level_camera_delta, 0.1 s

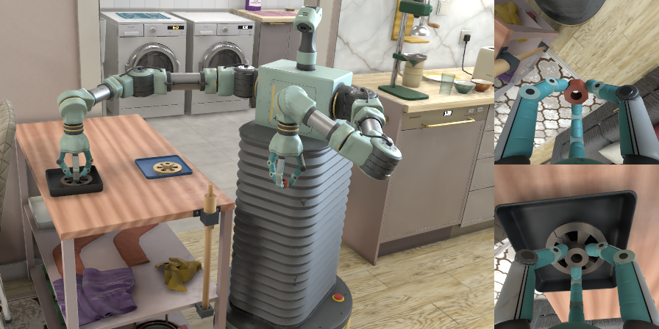R -505 751 1652, 0 100 0, 98 0 -21, 30, tips 0 -23 146, 20 11 145, -19 11 145. L 146 641 1456, 0 100 0, 98 0 20, 30, tips 0 23 146, 20 -11 146, -19 -11 145. Base. Camera 784, 3 38 93, 100 -7 0

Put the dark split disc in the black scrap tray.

R500507499500500500485t500515493i482489490m516490491 L500500500500500500485t500480490i474515484m526515483 B500500500
